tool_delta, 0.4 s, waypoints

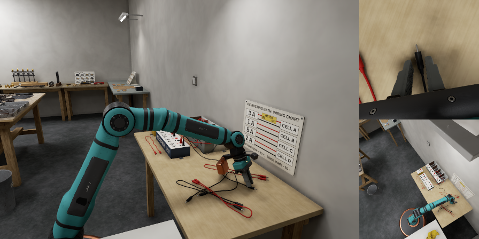R 349 591 925, 37 89 -27, -58 -1 -81, 21. Camera 619, 0 28 96, 100 -1 0

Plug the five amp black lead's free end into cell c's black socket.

R500500514501501501500
